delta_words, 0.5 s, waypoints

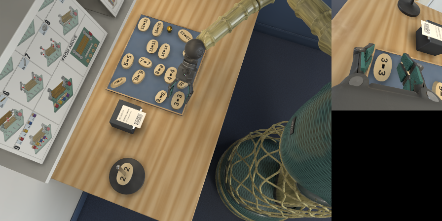R 59 1287 510, -28 71 -65, -93 -2 37, 71. Base. Camera 1369, 0 95 32, 100 0 0

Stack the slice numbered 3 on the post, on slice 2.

R left 2 down 40 away 1 ccw 2 B500500500
